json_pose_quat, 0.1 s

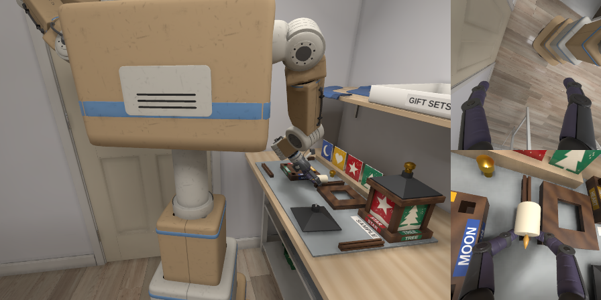R 378 -461 30, -3 -65 -76, -93 -26 26, 25, tips 0 -21 146, 0 20 147. L 274 332 408, -1 0 -100, -72 -70 1, 126, tips 0 75 146, 0 -74 147. Base. Camera -571 -188 543, 92 14 -36, 14 -99 -1
{"right": {"position": [0.378, -0.461, 0.030], "rotation": [0.295, 0.773, -0.531, 0.182], "gripper": 0.025, "thumb": [0.000, -0.021, 0.146], "index": [0.000, 0.020, 0.147]}, "left": {"position": [0.274, 0.332, 0.408], "rotation": [0.003, 0.921, -0.390, -0.002], "gripper": 0.126, "thumb": [0.000, 0.075, 0.146], "index": [0.000, -0.074, 0.147]}, "base": [0.000, 0.000, 0.000]}

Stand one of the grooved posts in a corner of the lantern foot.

{"right": {"gripper": 0.016, "thumb": [0.000, -0.017, 0.146], "index": [0.000, 0.015, 0.147]}}
